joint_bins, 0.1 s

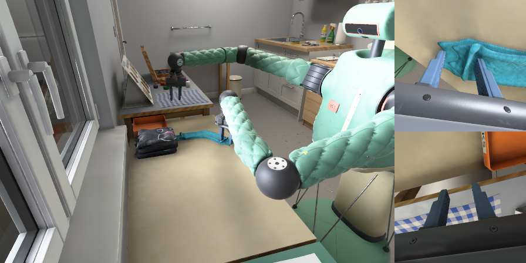R joints 113 72 -108 98 95 -88 -64, 757 -571 143, 9 0 -100, 100 -1 9, 36. L joints 79 8 -84 108 79 -96 133, 569 -227 15, 2 -3 -100, 55 -83 4, 46. Torso joints 444. Base. Camera 937 738 577, -20 -87 -45, -97 24 -4

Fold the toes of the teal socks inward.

128 128 128 128 128 128 128 84 128 128 128 127 128 128 128 84 128 128 128 128
